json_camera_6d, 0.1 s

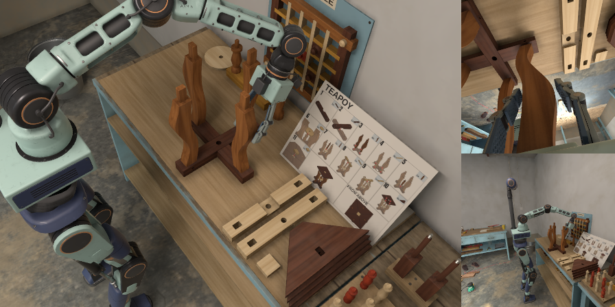R 52 -73 1289, -37 76 54, 61 64 -47, 70. Base. Camera 1247, 1 -59 -81
{"arm": {"position": [0.052, -0.073, 1.289], "rotation": [0.698, -0.156, 0.699, 0.612, 0.636, -0.470], "gripper": 0.070}, "base": [0.000, 0.000, 0.000]}

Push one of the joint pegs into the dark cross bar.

{"arm": {"position": [0.052, -0.073, 1.288], "rotation": [0.698, -0.157, 0.698, 0.612, 0.637, -0.469], "gripper": 0.074}, "base": [0.000, 0.000, 0.000]}
